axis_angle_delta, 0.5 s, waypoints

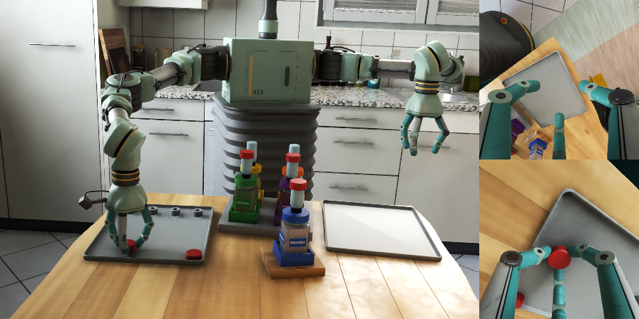R 569 -440 24, 0 0 -100, -98 18 0, 29, tips 0 -23 146, 20 11 145, -20 11 145. L 441 332 210, 0 0 -100, 27 96 0, 69, tips 0 43 147, 37 -21 146, -37 -21 146. Base. Camera 1587 -380 525, -94 18 -28, 18 98 4

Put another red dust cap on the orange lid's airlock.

right position: -3.7 7.8 8.0; gripper: 1.4; thumb: 0.0 0.8 -0.3; index: -1.0 -0.6 -0.4; middle: 0.9 -0.5 -0.4
left position: 0.0 0.1 0.0; rotation: 0.22 0.84 -0.49 0.2; gripper: 7.0; thumb: 0.0 0.0 0.0; index: 0.1 -0.1 0.0; middle: 0.0 0.0 0.0
base: 0.0 0.0 0.0
